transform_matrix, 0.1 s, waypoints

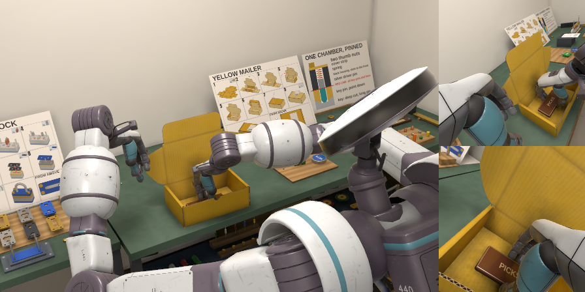R 793 62 908, -1 0 -100, 100 -4 -1, 49, tips 21 23 153, 30 91 154, 6 92 154. L 777 271 1088, -14 -22 -97, -84 54 0, 36, tips 21 -30 153, 30 -86 155, 6 -86 155. Base. Camera -561 690 1849, 80 -40 -45, -47 -88 -5
right matrix: 0.036 0.999 -0.006 0.793 0.999 -0.036 0.000 0.062 0.000 -0.006 -1.000 0.908; gripper: 0.049; thumb: 0.021 0.023 0.153; index: 0.030 0.091 0.154; middle: 0.006 0.092 0.154
left matrix: -0.521 -0.842 -0.142 0.777 -0.813 0.540 -0.217 0.271 0.259 0.002 -0.966 1.088; gripper: 0.036; thumb: 0.021 -0.030 0.153; index: 0.030 -0.086 0.155; middle: 0.006 -0.086 0.155
base: 0.000 0.000 0.000

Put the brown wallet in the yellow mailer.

right matrix: 0.043 0.999 -0.002 0.793 0.999 -0.043 -0.002 0.061 -0.002 -0.001 -1.000 0.908; gripper: 0.034; thumb: 0.024 0.052 0.147; index: 0.030 0.073 0.150; middle: 0.006 0.081 0.152
left matrix: -0.521 -0.842 -0.141 0.776 -0.813 0.540 -0.217 0.271 0.259 0.002 -0.966 1.087
